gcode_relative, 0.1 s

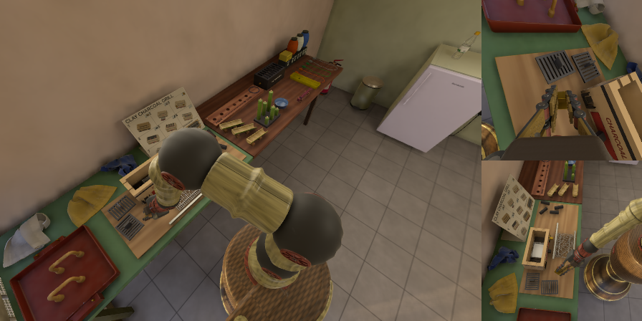R 542 268 90, 45 41 -79, 89 -18 41, 16. Base. Camera 31 146 947, 44 -38 -82, -66 -76 0

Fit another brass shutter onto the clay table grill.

G91 G1 X2.5 Y-1.2 Z0.9 A-2.4 B-1.1 C3.1 S7.4
